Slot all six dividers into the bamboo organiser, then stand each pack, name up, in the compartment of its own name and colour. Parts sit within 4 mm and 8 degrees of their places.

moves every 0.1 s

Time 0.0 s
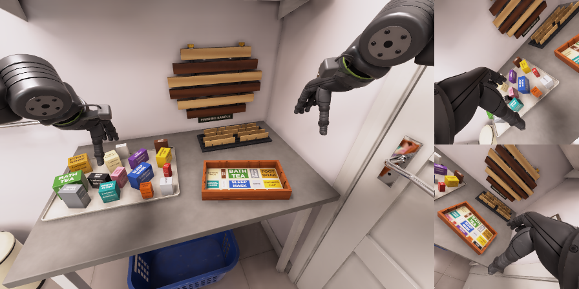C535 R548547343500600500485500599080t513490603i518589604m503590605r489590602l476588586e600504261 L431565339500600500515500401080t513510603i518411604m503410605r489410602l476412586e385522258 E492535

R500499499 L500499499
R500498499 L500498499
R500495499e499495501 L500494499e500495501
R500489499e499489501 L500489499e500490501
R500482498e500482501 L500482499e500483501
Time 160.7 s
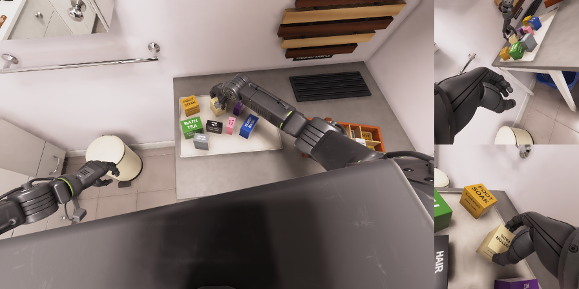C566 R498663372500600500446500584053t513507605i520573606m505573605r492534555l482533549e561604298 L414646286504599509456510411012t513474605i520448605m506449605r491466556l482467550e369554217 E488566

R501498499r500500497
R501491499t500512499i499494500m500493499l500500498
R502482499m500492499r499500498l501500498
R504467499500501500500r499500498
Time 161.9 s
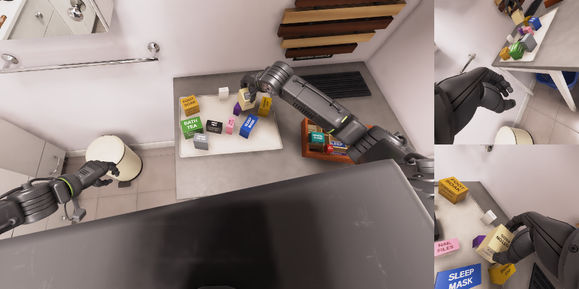C566 R526640364501600503464497593052t513508605i520573606m505572605r492534548l482534543e588598288 L414646286504599509456510411012t513474605i520448605m506449605r491466556l482467550e369554217 E488566

R588499474502518498500
R588499474502518498500
R587500474502518498500
R588500474502518498500r499501499
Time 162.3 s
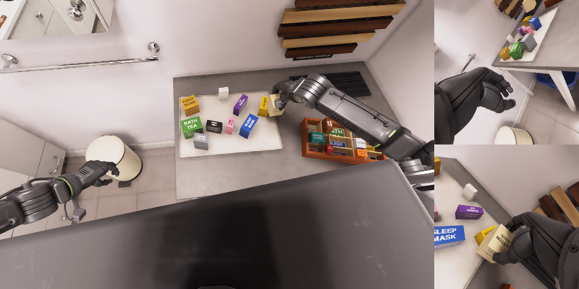C566 R556640356504600505485495599052t513508605i520573606m505572605r492535548l482535543e606589275 L414645286504599509456510411012t513474605i520448605m506449605r491466556l482467550e369554217 E488566

R588500475502518497500
R587499475501518497500
R584499476501518497500
R573498479501515498500e523430494
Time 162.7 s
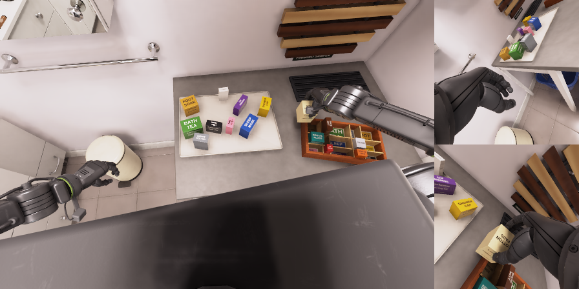C566 R583640348507600506505494600052t513508605i520573606m505572605r491535547l482535543e618571266 L414645286504599509456510411012t513474605i520448605m506449605r491466556l482467550e369554217 E488566

R559499483501512498500e514441503
R539503488501508498500
R522506493
R510506496
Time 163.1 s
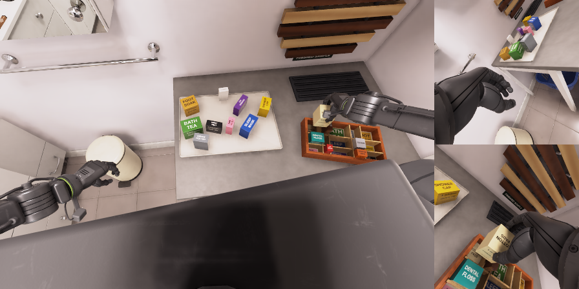C566 R596641345509599506513493599052t513508605i520573606m505572605r491535547l482535543e622557265 L414646286504599509456510411012t513474605i520448605m506449605r491466556l482467550e369554217 E488566

hold
hold
hold
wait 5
R499499499
